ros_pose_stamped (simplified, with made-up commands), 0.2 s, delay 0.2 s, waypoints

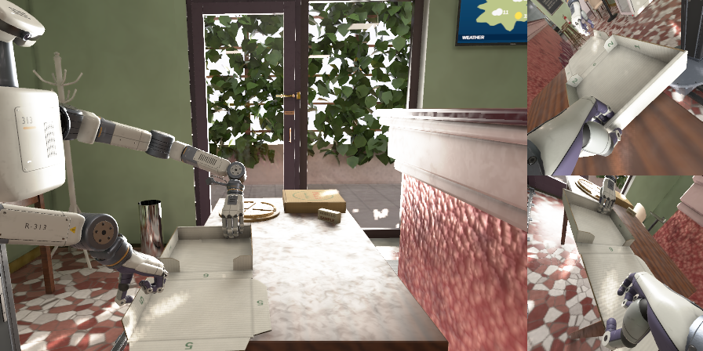R 435 -185 868, -7 6 -100, 70 71 0, 28, tips 16 17 107, 16 77 108, 6 44 74, -9 40 66, -21 39 60. L 576 326 842, 1 11 -99, 11 99 11, 4, tips 17 -46 119, 21 -66 127, 4 -64 127, -12 -61 122, -28 -58 109. Base. Camera 718 -921 1282, -1 98 -18, 100 1 -1
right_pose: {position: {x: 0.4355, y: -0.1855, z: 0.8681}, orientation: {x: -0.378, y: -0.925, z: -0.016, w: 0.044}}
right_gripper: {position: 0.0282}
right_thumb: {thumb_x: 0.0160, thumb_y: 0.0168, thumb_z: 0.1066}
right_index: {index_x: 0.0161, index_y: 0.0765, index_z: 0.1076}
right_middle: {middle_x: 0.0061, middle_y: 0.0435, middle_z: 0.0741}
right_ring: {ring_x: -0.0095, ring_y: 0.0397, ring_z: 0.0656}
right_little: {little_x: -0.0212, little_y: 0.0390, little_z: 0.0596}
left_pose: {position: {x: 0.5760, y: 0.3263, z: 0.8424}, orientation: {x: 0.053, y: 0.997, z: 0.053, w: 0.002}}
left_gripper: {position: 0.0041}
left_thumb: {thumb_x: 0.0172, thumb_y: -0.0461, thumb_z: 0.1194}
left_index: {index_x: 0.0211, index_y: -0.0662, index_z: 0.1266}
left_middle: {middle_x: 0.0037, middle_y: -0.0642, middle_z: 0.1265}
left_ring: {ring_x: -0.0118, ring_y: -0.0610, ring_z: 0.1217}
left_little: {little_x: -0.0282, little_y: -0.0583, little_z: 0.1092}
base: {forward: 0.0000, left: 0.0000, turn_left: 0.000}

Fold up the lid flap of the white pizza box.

right_pose: {position: {x: 0.4537, y: -0.2346, z: 0.8621}, orientation: {x: -0.204, y: -0.973, z: -0.103, w: 0.028}}
right_gripper: {position: 0.0290}
right_thumb: {thumb_x: 0.0159, thumb_y: 0.0164, thumb_z: 0.1063}
right_index: {index_x: 0.0164, index_y: 0.0768, index_z: 0.1080}
right_middle: {middle_x: 0.0062, middle_y: 0.0435, middle_z: 0.0742}
right_little: {little_x: -0.0209, little_y: 0.0390, little_z: 0.0594}
left_pose: {position: {x: 0.5758, y: 0.3262, z: 0.8414}, orientation: {x: 0.050, y: 0.997, z: 0.054, w: 0.002}}
left_gripper: {position: 0.0001}
left_thumb: {thumb_x: 0.0174, thumb_y: -0.0672, thumb_z: 0.1066}
left_index: {index_x: 0.0204, index_y: -0.0487, index_z: 0.1211}
left_middle: {middle_x: 0.0045, middle_y: -0.0580, middle_z: 0.1244}
left_ring: {ring_x: -0.0117, ring_y: -0.0568, ring_z: 0.1199}
left_little: {little_x: -0.0272, little_y: -0.0571, little_z: 0.1092}
